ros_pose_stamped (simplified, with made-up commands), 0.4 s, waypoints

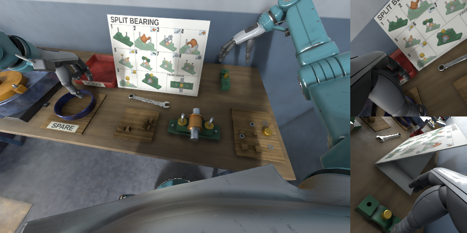R 596 -380 135, -1 -2 -100, 36 93 -2, 96, tips 15 -12 123, 21 105 124, 4 106 126. L 496 216 180, 0 0 -100, -98 21 0, 40, tips 16 -9 124, 15 -84 126, 6 -43 74. Base. Camera 156 -14 448, 52 -11 -85, -20 -98 0
right_pose: {position: {x: 0.5958, y: -0.3799, z: 0.1351}, orientation: {x: -0.182, y: -0.983, z: 0.010, w: 0.003}}
right_gripper: {position: 0.0960}
right_thumb: {thumb_x: 0.0154, thumb_y: -0.0124, thumb_z: 0.1227}
right_index: {index_x: 0.0210, index_y: 0.1055, index_z: 0.1240}
right_middle: {middle_x: 0.0039, middle_y: 0.1061, middle_z: 0.1255}
left_pose: {position: {x: 0.4964, y: 0.2162, z: 0.1803}, orientation: {x: 0.630, y: -0.777, z: 0.001, w: 0.001}}
left_gripper: {position: 0.0397}
left_thumb: {thumb_x: 0.0156, thumb_y: -0.0089, thumb_z: 0.1244}
left_index: {index_x: 0.0153, index_y: -0.0839, index_z: 0.1255}
left_middle: {middle_x: 0.0062, middle_y: -0.0433, middle_z: 0.0743}
base: {forward: 0.0000, left: 0.0000, turn_left: 0.000}

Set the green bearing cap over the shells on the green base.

right_pose: {position: {x: 0.5956, y: -0.3790, z: 0.1179}, orientation: {x: -0.182, y: -0.983, z: 0.010, w: 0.003}}
right_gripper: {position: 0.0701}
right_thumb: {thumb_x: 0.0154, thumb_y: 0.0036, thumb_z: 0.1241}
right_index: {index_x: 0.0209, index_y: 0.0857, index_z: 0.1254}
right_middle: {middle_x: 0.0040, middle_y: 0.0891, middle_z: 0.1255}
left_pose: {position: {x: 0.4962, y: 0.2162, z: 0.1804}, orientation: {x: 0.630, y: -0.777, z: 0.001, w: 0.001}}
left_gripper: {position: 0.0395}
left_index: {index_x: 0.0154, index_y: -0.0842, index_z: 0.1255}
left_middle: {middle_x: 0.0062, middle_y: -0.0433, middle_z: 0.0744}
base: {forward: 0.0001, left: -0.0003, turn_left: 0.000}
